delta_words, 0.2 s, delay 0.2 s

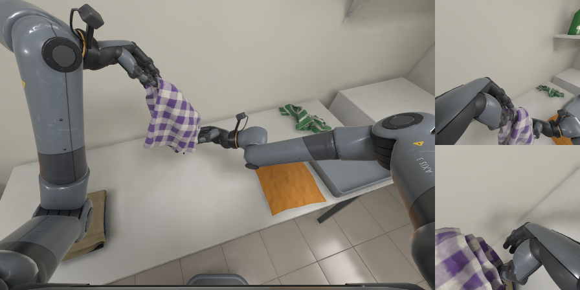R -89 512 436, -95 0 -30, -26 49 83, 35, tips 17 21 123, 26 73 125, 6 73 124, -15 73 121. L -156 263 409, 57 82 3, 6 -1 -100, 0, tips 16 -42 122, 24 -57 125, 6 -58 124, -13 -53 121. Base. Head 0 52. Camera 1684, 0 78 62, 100 0 0

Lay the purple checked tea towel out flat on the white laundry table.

R left 8 up 5 near 1 open 1t500500500i500500500m500500500r500500500 L right 0t504478490i499515494m500509496r500500500 B500500500 E499500
